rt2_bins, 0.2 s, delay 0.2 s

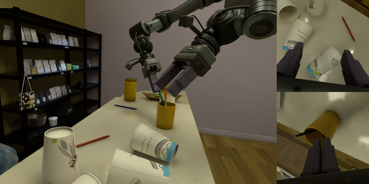R 428 -31 145, -19 52 -84, -11 -86 -50, 6. L 503 249 207, 67 0 -74, 0 -100 0, 70. Base. Camera 680 652 280, -24 -95 -21, -97 24 6

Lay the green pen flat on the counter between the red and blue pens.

0 133 114 150 128 128 128 255 128 128 128 128 128 128 64 128 128 128
